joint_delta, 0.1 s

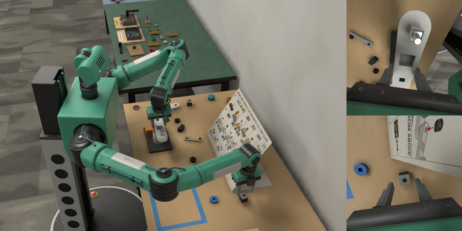R joints 97 34 -99 68 -83 87 -79, 736 -276 62, 1 0 -100, 93 38 1, 51. L joints 110 21 -91 126 115 -98 29, 349 66 147, -6 26 -96, -97 -25 -1, 48. Torso joints 493. Base. Camera 497 -1443 1325, -4 80 -60, 100 5 -1

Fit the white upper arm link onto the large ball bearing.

R500500500501500500500500 L491500493505487506503490 B500500500
